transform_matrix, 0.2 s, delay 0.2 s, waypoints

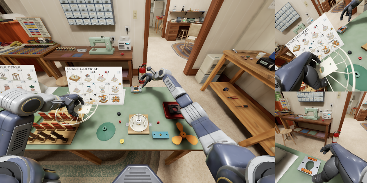R 727 -41 103, -3 57 -82, 100 6 0, 82, tips 15 -2 124, 23 95 126, 6 95 125, -10 40 66, -21 39 60. L 383 311 193, -1 -6 -100, -100 0 1, 33, tips 15 -14 124, 16 -79 125, 6 -45 63, -10 -42 56, -22 -42 51. Base. Head 0 45. Camera 101 1 610, 71 0 -70, 0 -100 0
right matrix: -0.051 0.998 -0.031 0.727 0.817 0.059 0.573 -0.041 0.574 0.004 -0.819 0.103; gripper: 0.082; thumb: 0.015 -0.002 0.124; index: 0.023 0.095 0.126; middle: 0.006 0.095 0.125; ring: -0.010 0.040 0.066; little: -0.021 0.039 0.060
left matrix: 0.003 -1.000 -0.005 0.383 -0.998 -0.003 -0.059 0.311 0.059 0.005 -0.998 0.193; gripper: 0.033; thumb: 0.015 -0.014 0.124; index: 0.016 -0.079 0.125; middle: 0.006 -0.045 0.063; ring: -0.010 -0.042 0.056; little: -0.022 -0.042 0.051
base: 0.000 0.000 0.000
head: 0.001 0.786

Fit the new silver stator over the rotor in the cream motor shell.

right matrix: -0.049 0.998 -0.026 0.725 0.817 0.055 0.575 -0.033 0.575 0.007 -0.818 0.093; gripper: 0.087; thumb: 0.015 -0.005 0.124; index: 0.024 0.098 0.126; middle: 0.007 0.098 0.125; ring: -0.010 0.041 0.066; little: -0.021 0.039 0.059
left matrix: 0.003 -1.000 0.001 0.383 -0.999 -0.003 -0.050 0.312 0.050 -0.001 -0.999 0.194; gripper: 0.018; thumb: 0.016 -0.028 0.123; index: 0.016 -0.064 0.123; middle: 0.006 -0.045 0.062; ring: -0.009 -0.041 0.057; little: -0.021 -0.041 0.052
head: -0.001 0.786
